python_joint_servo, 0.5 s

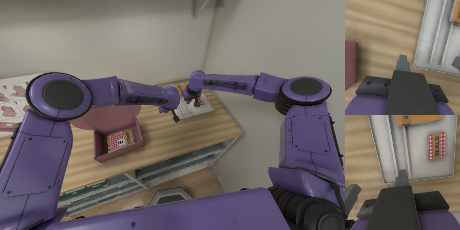R joints 109 35 59 87 -66 -67 56, 623 -177 923, 30 6 -95, 20 -98 0, 0. L joints 119 -6 47 81 -62 -62 108, 574 -33 917, 43 9 -90, 19 -98 -1, 0. Torso joints 740. Base. Head -8 52. Camera 125 -12 1449, 61 -8 -79, -14 -99 0
right.servo_j([1.897, 0.615, 1.024, 1.514, -1.150, -1.166, 0.979])
right.gripper.move(0.000)
left.servo_j([2.073, -0.106, 0.817, 1.421, -1.076, -1.083, 1.892])
left.gripper.move(0.000)
torso.move(0.740)
base.move(0.000, 0.000, 0.000)
head.move(-0.138, 0.909)

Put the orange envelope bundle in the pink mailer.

right.servo_j([1.673, 0.531, 1.104, 1.102, -1.434, -0.729, 0.704])
left.servo_j([2.067, -0.112, 0.816, 1.408, -1.085, -1.077, 1.888])
